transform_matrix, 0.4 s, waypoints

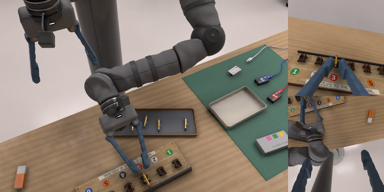R 400 -115 249, 0 0 -100, 16 -99 0, 124. L 595 17 42, 91 22 -34, 23 -97 0, 13. Camera 880 -40 697, -61 15 -78, 25 97 -1
right matrix: 0.987 0.161 0.000 0.400 0.161 -0.987 0.001 -0.115 0.000 -0.001 -1.000 0.249; gripper: 0.124
left matrix: 0.330 0.235 0.914 0.595 0.081 -0.972 0.221 0.017 0.941 0.001 -0.339 0.042; gripper: 0.013

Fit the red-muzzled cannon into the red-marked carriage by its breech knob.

right matrix: 0.987 0.161 0.000 0.400 0.161 -0.987 0.000 -0.115 0.000 0.000 -1.000 0.249
left matrix: 0.329 0.236 0.915 0.586 0.081 -0.972 0.221 0.016 0.941 0.001 -0.338 0.047
